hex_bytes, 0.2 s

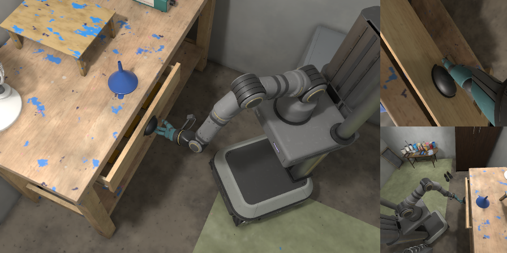R -82 1213 673, -92 -20 34, -11 96 27, 0, tips 54 81 67, 19 73 90, 4 71 94. Camera 1283, 5 88 48, 100 -5 0

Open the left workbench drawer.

7F37925AB7D9830795FFF8008008008007E17EC800800800
